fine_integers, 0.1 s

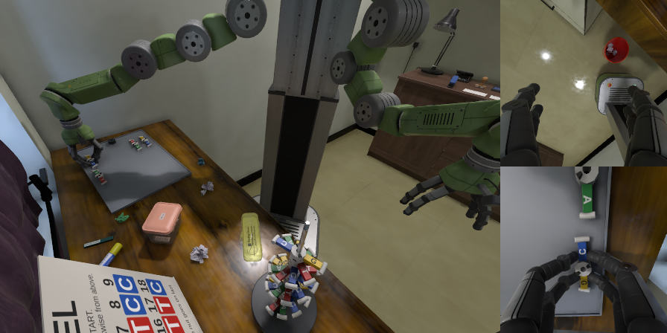R 318 -752 21, 0 0 -100, 87 -50 0, 10, tips 18 -14 146, 18 12 147, -18 13 147, -18 -13 147. L 358 388 157, 0 0 -100, 0 -100 0, 126, tips 18 74 147, 18 -74 147, -18 -74 147, -18 74 147. Base. Camera 840 27 579, -76 -19 -63, -27 96 3
31798,-75223,2117,27165,15714,43,1013,1843,-1394,14630,1842,1219,14690,-1842,1266,14695,-1842,-1318,14685,35841,38833,15662,-31416,-1,31,12610,1843,7401,14657,1842,-7408,14653,-1842,-7408,14653,-1842,7409,14653,0,0,0

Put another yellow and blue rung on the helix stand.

31796,-75221,2083,27179,15722,45,0,1843,-992,14431,1842,474,14290,-1842,519,14295,-1842,-570,14286,35841,38835,15659,-31425,-1,16,12610,1843,7401,14657,1842,-7409,14653,-1842,-7409,14653,-1842,7409,14653,-7,-17,0
